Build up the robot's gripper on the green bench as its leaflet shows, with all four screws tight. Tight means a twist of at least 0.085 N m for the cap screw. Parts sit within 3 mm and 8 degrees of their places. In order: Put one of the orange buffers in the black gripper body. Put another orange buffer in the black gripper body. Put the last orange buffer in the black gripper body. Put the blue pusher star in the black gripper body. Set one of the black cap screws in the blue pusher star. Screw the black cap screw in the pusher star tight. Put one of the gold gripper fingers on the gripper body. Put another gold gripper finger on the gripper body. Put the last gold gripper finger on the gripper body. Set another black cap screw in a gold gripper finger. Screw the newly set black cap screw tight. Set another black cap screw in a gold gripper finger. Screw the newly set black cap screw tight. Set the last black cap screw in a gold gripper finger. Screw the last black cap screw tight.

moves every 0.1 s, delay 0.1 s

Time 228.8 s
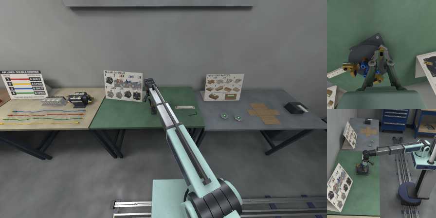C547 R471679433500600500413500550008e480623409 E499547

R500500500500573500500
R500500500500572500500
R500500500500572500500
R500500500500573500500
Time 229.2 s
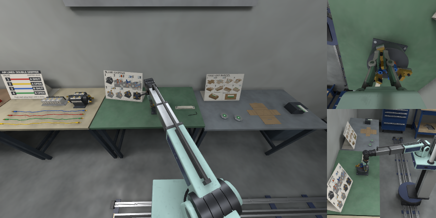C547 R471679433500600500482500598008e480623409 E499547

R500500500500573500500
R500500500500573500500
R500500500500569500500
R500500500500549500500
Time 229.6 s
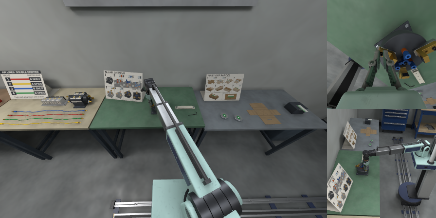C547 R471679433500600500564500577008e480623410 E499547

hold
hold
hold
R500500500500500500500
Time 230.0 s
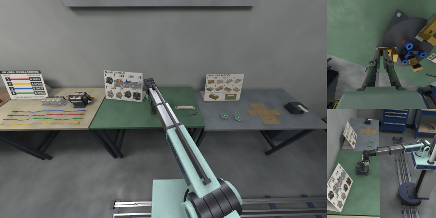C547 R471679433500600500585500553008e480623410 E499547

hold
R500500500500500500505
hold
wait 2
R500500500500496500500
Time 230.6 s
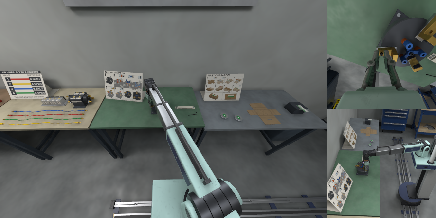C547 R470678432500600500586500552013e479621409 E499547

R500500500500476500500
R500500500501453500500
R500500500501435500500
R500500500500429500500
